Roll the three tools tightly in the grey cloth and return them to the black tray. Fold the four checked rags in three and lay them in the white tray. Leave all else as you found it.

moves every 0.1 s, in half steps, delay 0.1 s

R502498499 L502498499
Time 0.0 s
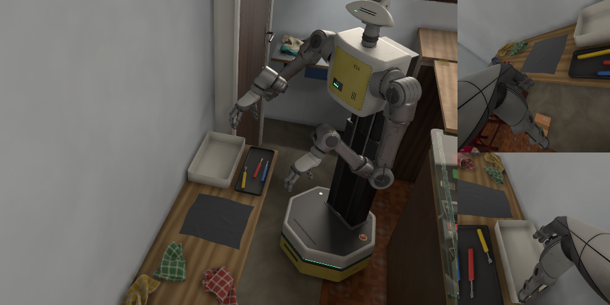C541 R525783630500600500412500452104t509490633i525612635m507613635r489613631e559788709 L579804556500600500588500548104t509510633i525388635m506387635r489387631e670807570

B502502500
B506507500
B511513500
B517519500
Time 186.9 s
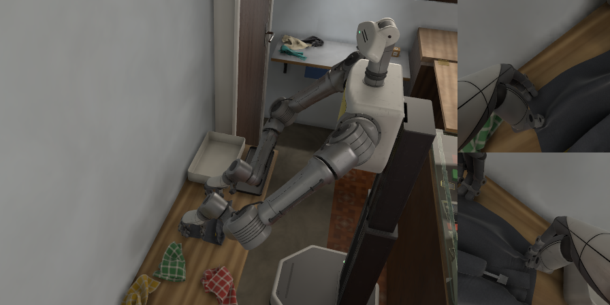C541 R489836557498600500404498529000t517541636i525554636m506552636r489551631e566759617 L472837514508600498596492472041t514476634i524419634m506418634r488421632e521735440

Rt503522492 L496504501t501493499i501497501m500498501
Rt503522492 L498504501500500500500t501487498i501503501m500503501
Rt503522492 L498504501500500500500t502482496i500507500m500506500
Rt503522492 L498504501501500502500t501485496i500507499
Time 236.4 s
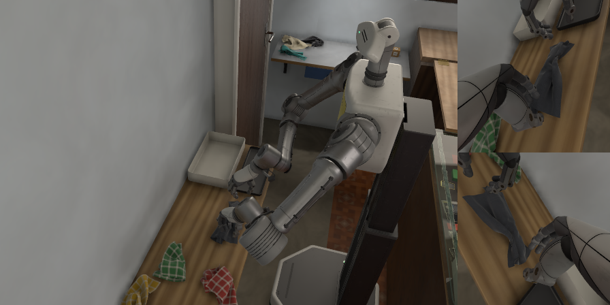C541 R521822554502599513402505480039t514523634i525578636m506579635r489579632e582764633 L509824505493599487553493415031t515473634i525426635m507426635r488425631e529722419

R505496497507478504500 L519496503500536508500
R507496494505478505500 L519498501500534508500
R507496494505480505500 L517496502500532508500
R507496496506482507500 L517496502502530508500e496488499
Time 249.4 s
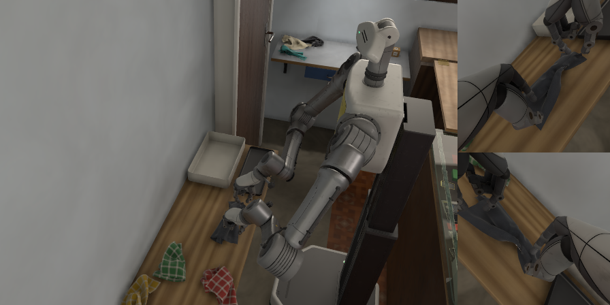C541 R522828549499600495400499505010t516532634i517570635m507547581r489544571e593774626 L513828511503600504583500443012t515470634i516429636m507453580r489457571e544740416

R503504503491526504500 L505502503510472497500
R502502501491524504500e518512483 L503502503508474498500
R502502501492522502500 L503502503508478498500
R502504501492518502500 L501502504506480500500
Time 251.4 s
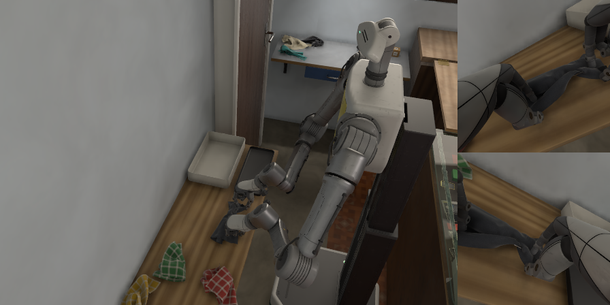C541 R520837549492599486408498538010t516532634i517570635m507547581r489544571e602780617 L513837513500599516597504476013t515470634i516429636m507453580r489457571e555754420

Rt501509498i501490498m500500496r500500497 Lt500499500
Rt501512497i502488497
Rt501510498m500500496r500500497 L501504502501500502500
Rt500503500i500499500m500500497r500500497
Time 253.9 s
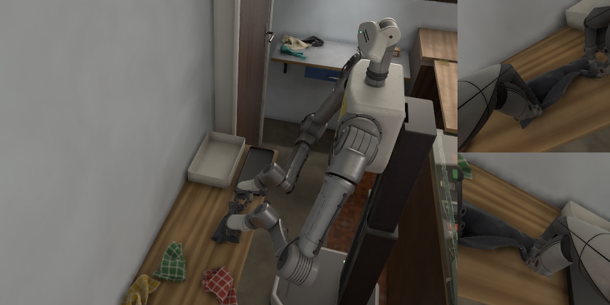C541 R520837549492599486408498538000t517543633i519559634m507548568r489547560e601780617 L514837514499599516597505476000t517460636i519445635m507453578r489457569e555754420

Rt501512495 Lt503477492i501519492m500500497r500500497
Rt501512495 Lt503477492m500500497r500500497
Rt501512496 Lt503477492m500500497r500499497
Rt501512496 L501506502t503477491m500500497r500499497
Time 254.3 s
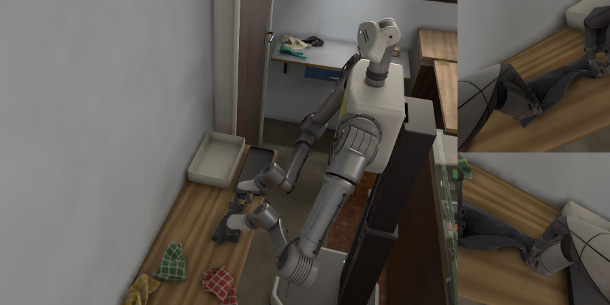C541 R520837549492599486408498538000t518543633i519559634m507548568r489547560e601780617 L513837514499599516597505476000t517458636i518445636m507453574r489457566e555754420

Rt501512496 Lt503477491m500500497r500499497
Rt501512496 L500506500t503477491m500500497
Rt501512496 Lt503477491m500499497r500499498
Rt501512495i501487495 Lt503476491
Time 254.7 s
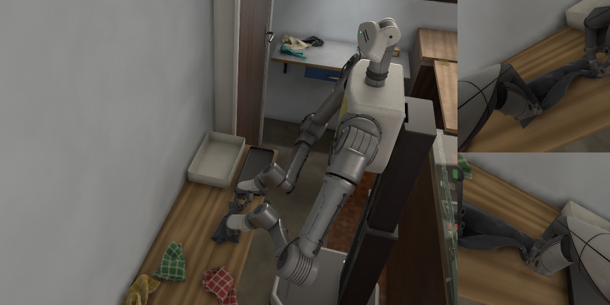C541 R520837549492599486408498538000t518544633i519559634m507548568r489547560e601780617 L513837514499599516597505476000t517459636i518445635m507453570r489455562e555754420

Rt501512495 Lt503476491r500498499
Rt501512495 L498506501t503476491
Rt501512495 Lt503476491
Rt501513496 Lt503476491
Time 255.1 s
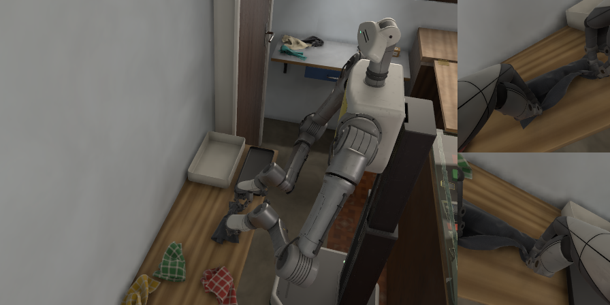C541 R520837549492599486408498538000t517543633i518559634m507548568r489547560e601780617 L513837514499599516597505476000t517459636i518446635m507452568r489453560e555754420

Rt501513496 Lt503476491
Rt501513495 Lt503476491
Rt501513495 Lt503476491
Rt501513495 L501504502t503476491
R501494502t501513495 L501498502t503476491
R501486502t501513495 L498488501t503476491
R499476502t501513495 L498478501t503476491
R501472502502500499500t500508497i501492497 L501472502t503479493i503516494e486484495
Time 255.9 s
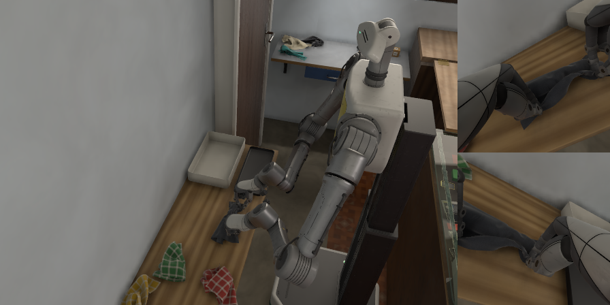C541 R520836549492599486408498538000t517543633i518559634m507548568r489547560e601780617 L513836514499599516597505476000t517459636i518446635m507452568r489453560e555754420

R502474501t500504499i501496499 L503474503t502484495i502511496m500499499
R501482502500500500500t500504499 L502480501t502487496i501509497
R501490502t500504499 Lt502487496m500500501
Rt500504499m500500501 Lt502487496
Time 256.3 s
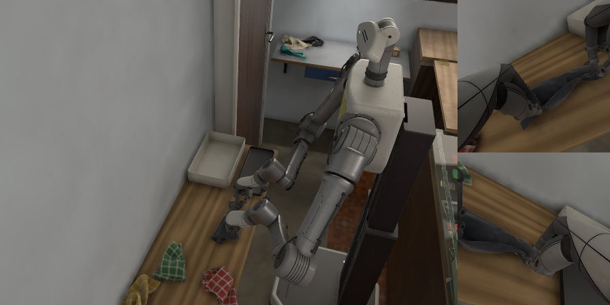C541 R520831549492599487408498538000t517543633i518559635m507548568r489547560e600779618 L512831514499599517597505476000t517458636i519445635m507451567r489453560e553751418

Rt500504499r500500501 Lt502486496
Rt500504499 Lt502486496
Rt500504499 L502498501t502486496r500501501
R502496501t500504499 L501494502t502486496i501509497
R499488504t500504499 L497486503t502486496
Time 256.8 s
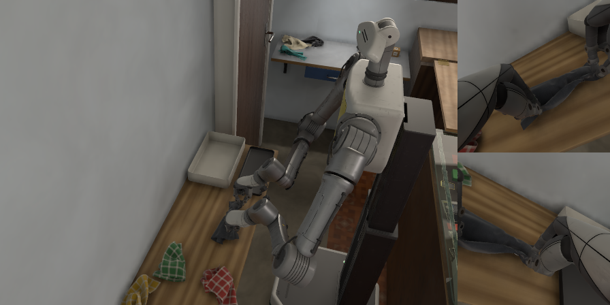C541 R519830550492599487408498538000t517543633i518559635m507548569r489547561e600779618 L512831514499599516597505476000t517458636i518446635m507451569r489453561e553751418

R496480507i500495498 L490476503t502486496
R494476508 L486470504t502486496
R492474508t500504498 L485470504t502486496
R492474508e484492508 L483470505t502486496
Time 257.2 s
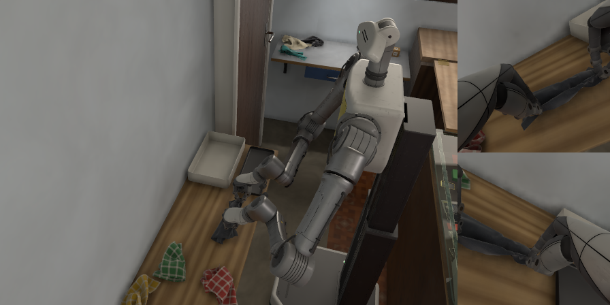C541 R518827551492599486408498538000t517543634i518559634m507548569r489547561e599779619 L510826514499599517597505476000t517458636i518446635m507451569r489454561e551749418

R490476509t500505499 L481474505t502486496
R489480511t500505499 L479478508t502486496i502510497
R487482512t500505499 L479480508t502486496
R484482510t500505498 L477480508t502486496e475484507
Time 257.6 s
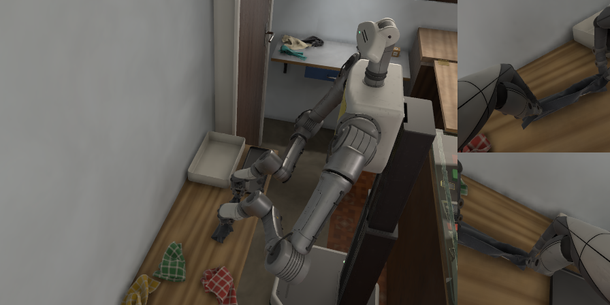C541 R516822552492599487408498538000t517543634i518559634m507548569r489547561e597777621 L505821515499599516597505476000t517458636i518445635m507451569r489454561e547746418

R482484511t500505498 L475484507
R482486511t500504499 L475486507t502486496
R486490510t500505499 L479486506t502486496
R489492507t500505499 L485490506t502487496
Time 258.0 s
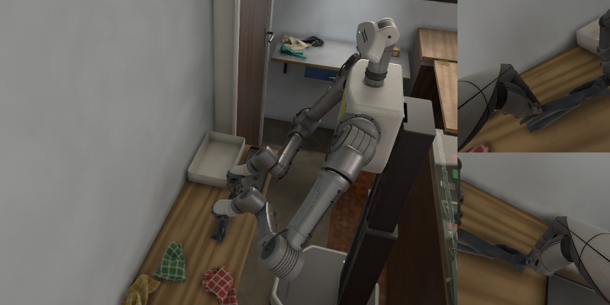C541 R511819555492599487408498538000t517543634i518559634m507548569r489547561e594776622 L500818517499599517597505476000t517457636i519445636m507451569r489454561e543743419

R493494506t500505498 L493494504t502487496
Rt500505498i501495499 L499496502t502487496
R502496501t500505498 Lt502487496
Rt500505498 Lt502487496
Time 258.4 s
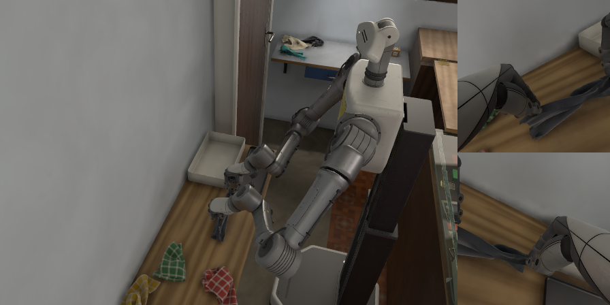C541 R509818556492599487408498538000t517544634i518559634m507548569r489547561e593775622 L497816518499599517597505476000t517457636i519444636m507451569r489454561e541743420

Rt500505498i501494498 Lt502487496
Rt500505498 Lt502487496
Rt500505499 Lt502487496
Rt500505499 L502498499t502487496
Lt502487496
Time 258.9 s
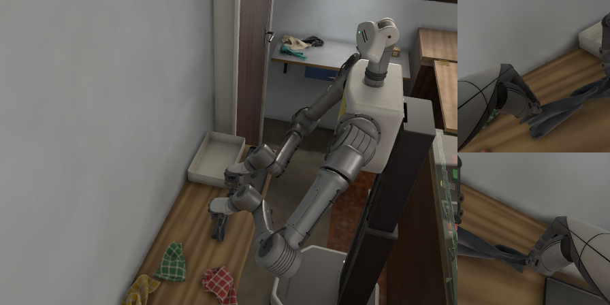C541 R510818555492599487408498538000t518544633i518558635m507548569r489547561e593775622 L497816518499599516597505476000t517457636i519444636m507451569r489454561e541743420

Rt500505498 Lt502487496
Rt500505498 Lt502487496
Rt500505498 Lt502487496
Rt500505498 Lt502487496
R501496504t500505499 L502496501t502487496
R500490508t500505499 L501494504t502487496
R499486513t500505499 L500490506t502487496
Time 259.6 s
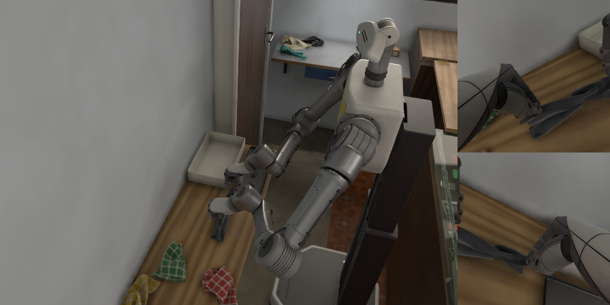C541 R509818556492599487408498538000t518544633i518557635m507548569r489547561e593775622 L497816517499599516597505476000t517457636i519444636m507451569r489454561e541742420

R498484515t500506498i500494498e491490515 L498486507t502487496
R496482518t500498501i499504502m500499505r500498505 L496484507t502487496
R497480519t500501501i500500501m499499512r500497510 L496484509t502487496
R496480518i500497501 L498486509t502487496
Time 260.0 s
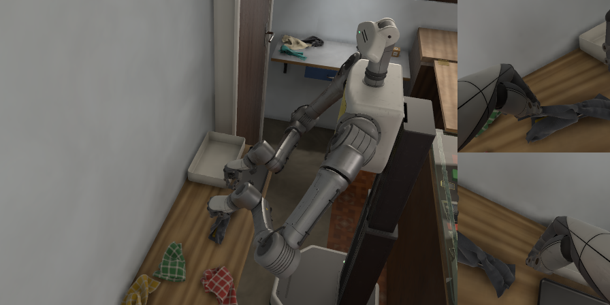C541 R509815559492599487408498538000t518544634i518558635m507548570r489546563e592774625 L496814518499599516597505476000t517457636i519444636m507451569r489454561e540742421

R498482515t501505498i501494498m500500505r500499504 L498486507t502487496
R499486513t501513495i502487495m500500498r500500498 L497488505t502487496
Rt501512496i502489496m500500496r500500497 Lt502487496
Rt501505499i501495499r500500497 Lt502487496
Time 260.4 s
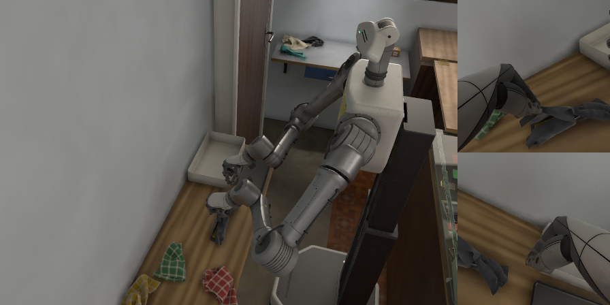C541 R508811562492599486408498538000t518545634i518557635m507547579r489544570e592773627 L495812520499599516597505476000t517457636i519444636m507451569r489454561e539741421

Rm500500497r500500497 Lt502487496
Ri501496499m500500497r500501497 Lt502487496
Rt501504498 L501500502t502487496
R504502499502498499500t500497499i500504500m501500500r500500501 L493506504498500499500t502487496
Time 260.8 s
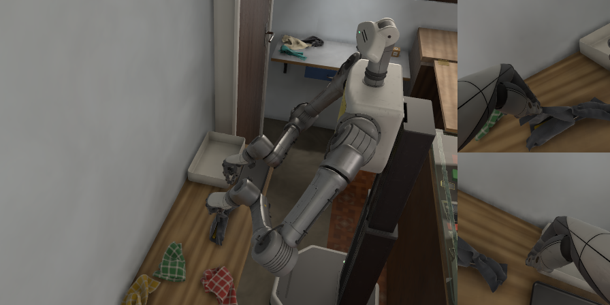C541 R508811562492599487408498538000t518545635i518557636m507547575r489544566e591772627 L495811520499599516597505476000t517457636i519444636m507451569r489454561e539741421

R505506497503496497500t497483500i498517501m500500504r500499504 L483512505t502487496
R507510494503496495500t496474500i498527500m500500506r500499506 L473520507495500497500t502487496
R506512492503496497500t496477500 L469526508493500498500t502487496
R507512494505496497500 L469526508493500498500t502486495i501512496
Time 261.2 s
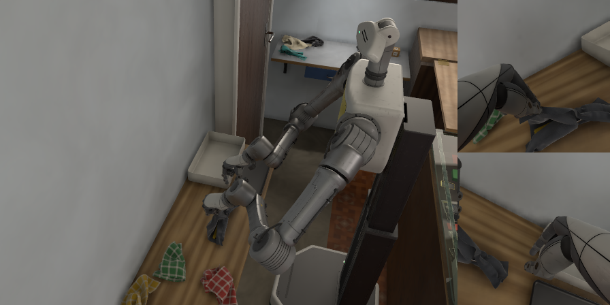C541 R508813561495599488407499536014t515530635i517573637m507547578r489543569e591772627 L491815521501599514597503476000t517457636i519444636m507451569r489454561e537742424

R509512496505494497500t499496499m500500501 L472526510495500497500t502484495i502513495r500499499
R509512496505494497500 L475528509495500497500t502482494i502515494m500500499
R510512497506496498500i500499499 L475530507493500498500t503478493i503516494e479504530
R510512499508496498500 L477534506493500498500t503477493i503514494
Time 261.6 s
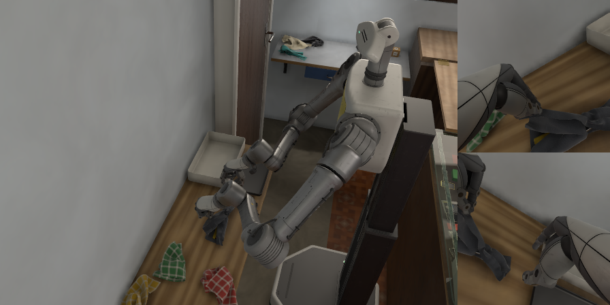C541 R509816560498600492405500533032t513518634i516585636m507547580r489543571e590772625 L484821522503599510597499475000t517457636i519449634m507451569r489453561e533744430

R511512501508496498500 L477534508495500497500t503475492i503516493
R509510502506496498500 L479534508495500497500t503475491
R509510504506496498500 L483530507496500499500t501496498i500497501m500501503r500501502
R507508504 L489522505m500501506r500502506
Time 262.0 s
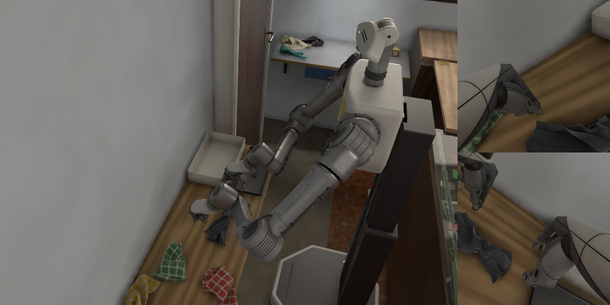C541 R511819560499600498405500530031t513517634i516583635m507547580r489543571e590773625 L479830523506600506597496475000t517457636i519447635m507451568r489453560e530745437

R507506502502498499500 L493514504498500501500t501496498m500501508r500503507
L496506501t501492497i500505498m500500506r500502506
Lt501494498i500504499r500500502
L502498501500500500500t501494498i501504498r500500501
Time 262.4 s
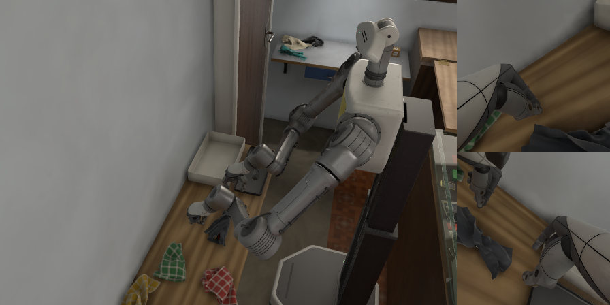C541 R512820560500600500404500528031t513517634i516583635m507547580r489543571e590773625 L476834524506600504597495475000t517457635i518444636m507453576r489456568e530747440

Lt501493498i501505498m500500499r500500499
Lr500500499
L504488499498502501500m500500498r500499498
L505470495497504503500i501505499m500500498
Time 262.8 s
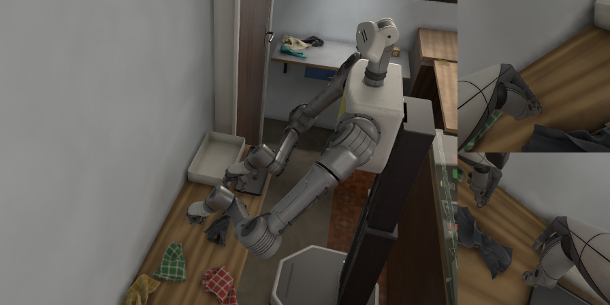C541 R512820560500600500404500528031t513517634i516583635m507547580r489543571e590773625 L476834524506600504597495475000t517456635i518444635m507453576r489456568e530747440

L507458486495504503500t501494498r500500499e487470483
L509454481493504504500r500500499
L516460473495504503500t501496499i500504499
L522470465t501495498i500503499m500500501r500500501
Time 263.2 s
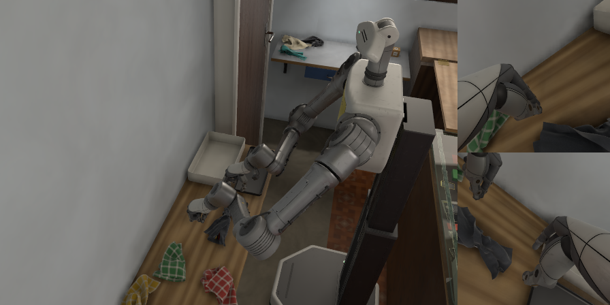C541 R512820560500600500404500528031t513517634i516583635m507547580r489543571e590773625 L477826521504600500596496473000t517457635i519444636m507453574r489456566e528742436

L529480455501500502500t501495498
L537484445501500502500t501496498i501501499m500500502r500501502
L544484439501500502500
L544486439501500502500t501496499i500499500m500500502r500500502e533474446
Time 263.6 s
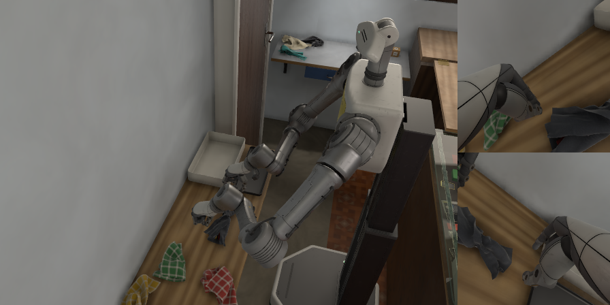C541 R512820560500600500404500528031t513517634i516583635m507547580r489543571e590773625 L483821511502600500596498472000t517458635i518446635m507453575r489456567e533738425

L540490446501500502500m500500502r500500502e529474453
L532494458e526480464
L524496473t501496499m500500502e517488479
L511498489i500497501r500500501
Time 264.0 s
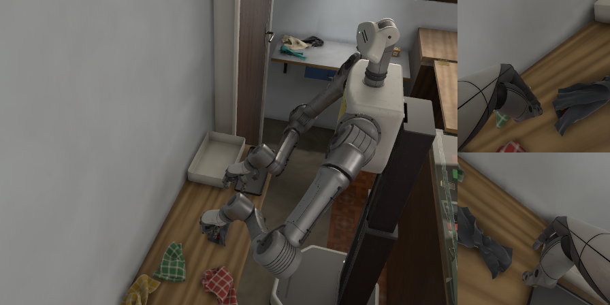C541 R512820560500600500404500528031t513517634i516583635m507547580r489543571e590773625 L491819499500600500596500472000t517459635i519446635m507453578r489456569e540733414

hold
Li500498500
Lt501494498i500503499m500500499r500500499
Lt501495498i500501499
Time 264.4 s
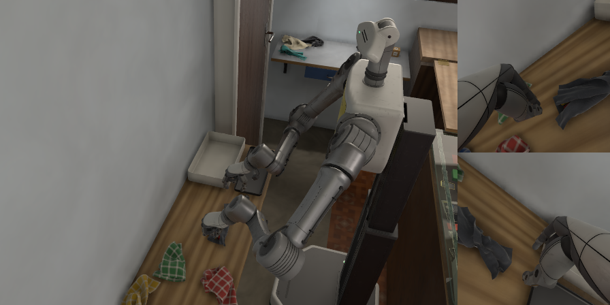C541 R512820560500600500404500528031t513517634i516583635m507547580r489543571e590773625 L492819497501600500596499472000t517458635i519444636m507453579r489456570e541732413

Lt499506501i500491502m499501509r500501503
Lt496523503i500467504m498494531r499501523
Lt493540501i501450501m498458552r498477553
Lt493542498i505454498m499443543r498439555
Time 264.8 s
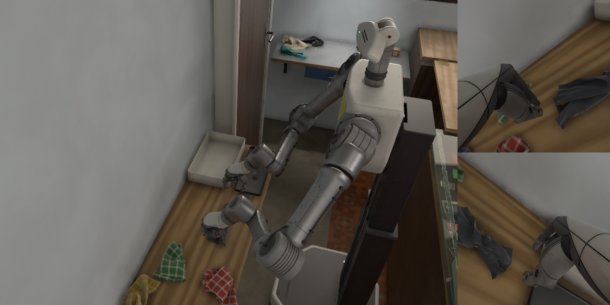C541 R512820560500600500404500528031t513517634i516583635m507547580r489543571e590773625 L492819497501600500596499472005t516466636i519436638m507454592r489459577e541732413

L502498499501500502500t495531495i506474496m501452520r500438533
Li505485496m502478503
Lm501487500r501485499
Lm501491500r501491499
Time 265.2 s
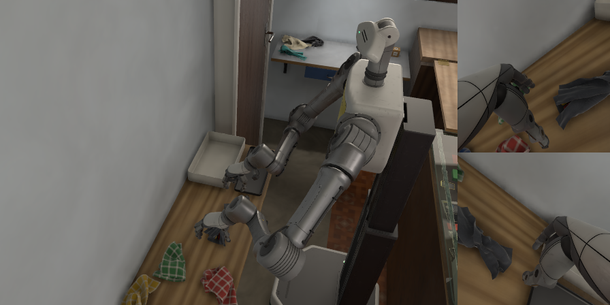C541 R512820560500600500404500528031t513517634i516583635m507547580r489543571e590773625 L492819497500600500596500472100t509509633i524391636m506396635r488396632e541732413

Li500499500r500493499
Rt499497501i501505501m500500505r500500502 Lt500499500
Rt498488502i503515502m499503523r500498516 Lr500499500
Rt497479501i505520501m498527546r499512543 Li500501500
